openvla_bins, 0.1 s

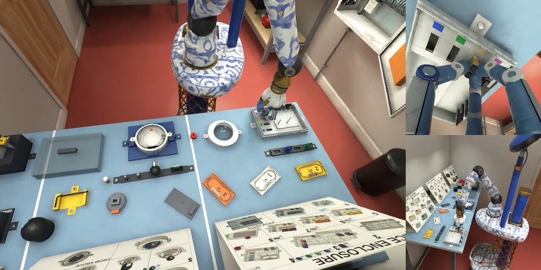R 264 -83 852, -6 56 83, -23 -81 53, 2, tips 0 -13 145, 5 6 143, -4 6 143. Base. Camera 1542, 6 -55 -84

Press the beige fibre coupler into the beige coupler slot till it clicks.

128 129 130 128 128 128 96 128 128 128 128 128 128 128 128 128 128 128 128
